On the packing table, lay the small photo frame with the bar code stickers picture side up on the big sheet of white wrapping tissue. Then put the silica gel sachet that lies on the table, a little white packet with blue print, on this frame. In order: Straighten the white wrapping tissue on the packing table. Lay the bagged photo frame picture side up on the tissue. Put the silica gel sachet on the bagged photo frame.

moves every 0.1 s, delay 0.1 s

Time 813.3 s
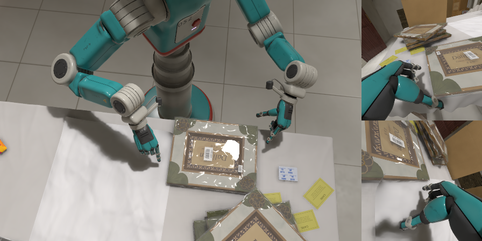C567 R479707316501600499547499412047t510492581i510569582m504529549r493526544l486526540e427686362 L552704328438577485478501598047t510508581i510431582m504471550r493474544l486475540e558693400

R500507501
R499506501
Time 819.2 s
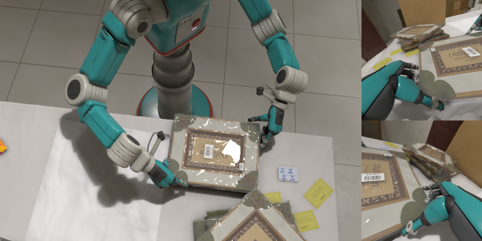C567 R495704298545585528555498416051t506488579i510570582m504529549r493526544l486526540e438685346 L546705324438577484477501597049t510509581i507428580m504471550r493474544l486475540e560691400

Rt517516504
Rt518517504 Lt500497501i509509503
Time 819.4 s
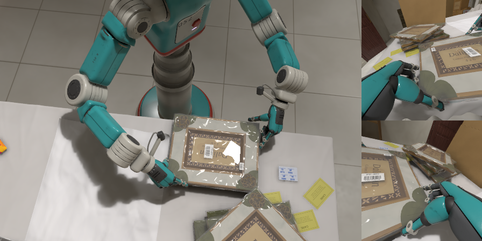C567 R495704298545585528555498416051t506488579i510570582m504529549r493526544l486526540e438685346 L546705325438577484477501597049t510509581i508429581m504471550r493474544l486475540e560691400

R499499502 L494499501
R494499503500501501500t519518504i501499501 L489499502t501496501i510509503
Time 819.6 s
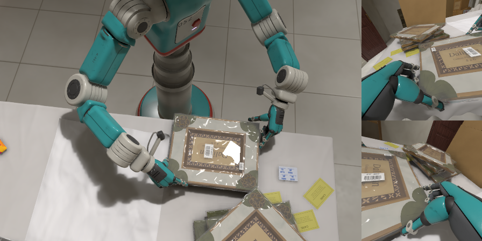C567 R495704299545585528555498416051t506488579i510570582m504529549r493526544l486526540e438685346 L546705325438577484477501597049t510509581i508430581m504471550r493474544l486475540e560691400

R487499504499501501500 L481499502499502501500i510509503
R480498504499502502500 L474498502t500495502e498501498
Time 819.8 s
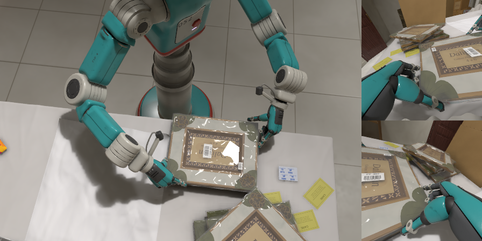C567 R494704299545585528555498416051t506489579i510570582m504529549r493526544l486526540e437685347 L545705325438577484476501597048t510509581i509431582m504471550r493474544l486475540e560691400

R472497502498502503500i500498501 L467497501499502502500t500494502e497500496
R466496500498501504500t520518504 L460496499t500493502
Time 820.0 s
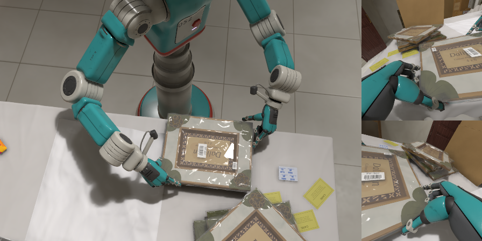C567 R489704299544586527555498416051t506489580i511571581m504529549r493526544l486526540e435684348 L541704325438577483476502597048t510509581i509431582m504471550r493474544l486475540e559692400

R461495498497501504500t520517503 L455494496
R460494496497502504500t521516503i500497501 L454493494500502502500t501493502
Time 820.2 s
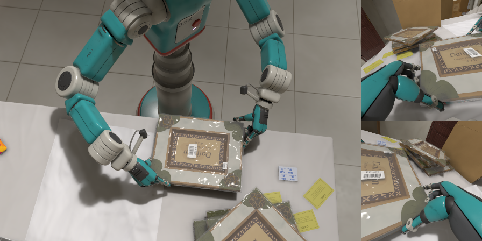C567 R482703299541588525555498416050t506490580i510571581m504529549r493526544l486526540e432683350 L534704324437576483476502597048t510509581i510431582m504471550r493474544l486475540e558693399

R460494496497502504500i500496501 L454494494t501493502
R461495496498502504500 L453496494499503502500
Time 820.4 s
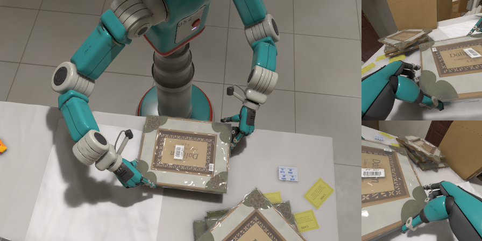C567 R473702297539589523554498416050t508490580i510571581m504529549r493526544l486526540e430682352 L526702323436575483476501597048t510508581i510430582m504471550r493474544l486475540e554693397

R460496496498501504500t521515502 L453497495t501493502e482496484
R460497497497501505500t521514502i500497501 L453497495e487491483
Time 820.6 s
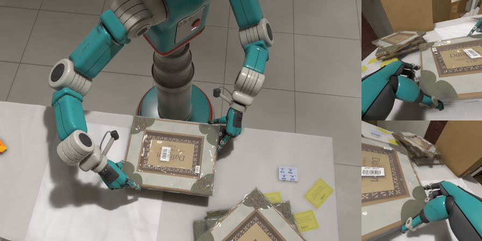C567 R464702296536591521554498416049t508490580i510570581m504529549r493526544l486526540e428681353 L517702321436575484477501597048t509508581i510430581m504471550r493474544l486475540e550694394

R460498498497502505500 L453498496499502502500e487489482
R460499498497502505500t521514501 L453499497e484488482
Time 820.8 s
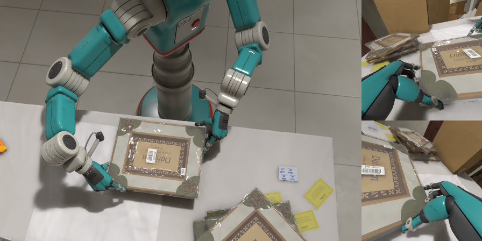C567 R456701295533592520554498416049t508490580i510570581m504529549r493526544l486526540e427680354 L508701320435575484477501597047t509508581i510430581m504471550r493474544l486475540e547692391

R460501498497502505500t522514501 L454500497499503502500i509510503e481487482
R460502498497501505500t522514502 L454502497t502494501e478487482
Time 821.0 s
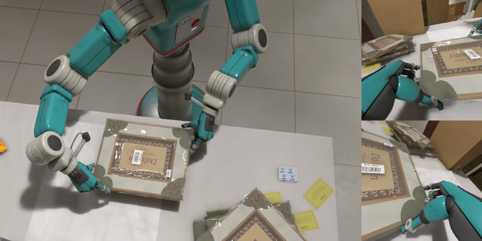C567 R447701294531594518554498416050t508489580i509569582m504529549r493526544l486526540e426679354 L499701319434574483477501597047t509508581i510430581m504471550r493474544l486475540e545690388

R462505498498501504500t521515502i501498501 L456506497499502502500e477487484
R466509498498502504500t520516502 L459510498e476488486
